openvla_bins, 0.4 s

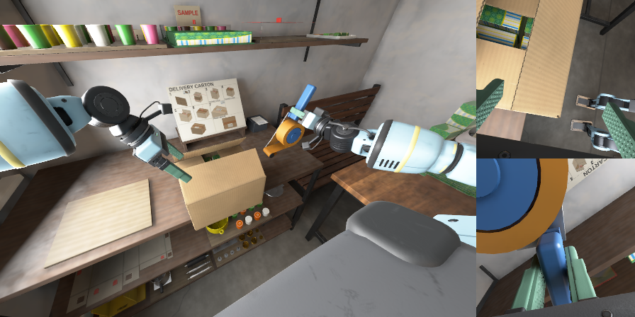R 228 -185 620, -43 -59 69, -83 -6 -56, 22. L -158 19 448, 50 57 65, 43 49 -76, 110. Base. Head -27 40. Camera 598, 0 -76 -65

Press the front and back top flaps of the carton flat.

126 132 130 124 123 132 1 158 97 184 142 123 137 254 128 128 128 128 128
